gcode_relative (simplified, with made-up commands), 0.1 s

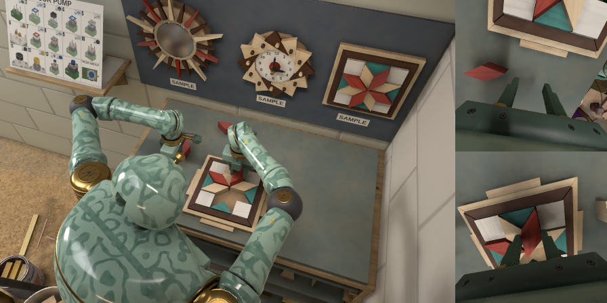R 504 86 97, 0 0 -100, 44 -90 0, 38. L 377 278 112, 0 0 -100, -90 -44 0, 47. Base. Camera -41 -374 1136, 45 42 -79, 70 -72 1

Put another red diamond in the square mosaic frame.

T1 G91 G1 X0.3 Y0.1 Z-4.8 A0.0 B0.0 C0.0 S27.6
